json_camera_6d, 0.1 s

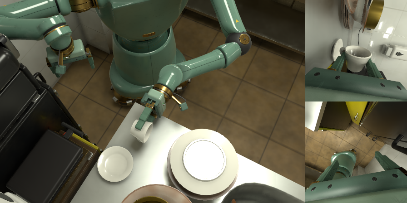R -267 -112 1056, 4 43 90, -96 26 -8, 110. L -36 87 971, -48 83 -29, -12 -39 -91, 59. Camera 1026, -4 -43 -90
{"right": {"position": [-0.267, -0.112, 1.056], "rotation": [0.268, 0.866, -0.423, -0.963, 0.258, -0.082], "gripper": 0.110}, "left": {"position": [-0.036, 0.087, 0.971], "rotation": [0.871, 0.401, -0.283, -0.118, -0.389, -0.914], "gripper": 0.059}}

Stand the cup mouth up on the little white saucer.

{"right": {"position": [-0.267, -0.112, 1.056], "rotation": [0.267, 0.866, -0.423, -0.963, 0.258, -0.081], "gripper": 0.110}, "left": {"position": [-0.051, 0.099, 0.962], "rotation": [0.809, 0.302, -0.504, -0.338, -0.461, -0.820], "gripper": 0.050}}
